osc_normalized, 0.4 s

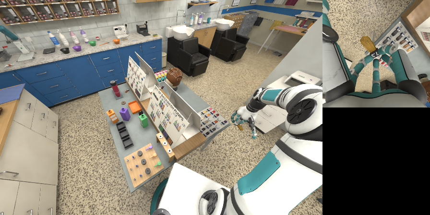R 589 -88 272, -1 0 -100, 72 69 -1, 93, tips 0 -119 127, 18 -3 144, 13 18 147, -14 18 146, -17 -3 143. Base. Head 25 50. Camera 12 219 904, 58 27 -77, 42 -91 0

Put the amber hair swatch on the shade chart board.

[0.271, 0.211, -0.204, 0.003, -0.006, 0.486, -0.18, 0.000, 0.000, 0.000, 0.000, 0.000, 0.000, 0.000, 0.000, 0.000, 0.000, 0.000, 0.000, 0.000, 0.000, 0.000, 0.000, 0.000, 0.000, 0.000, 0.000]
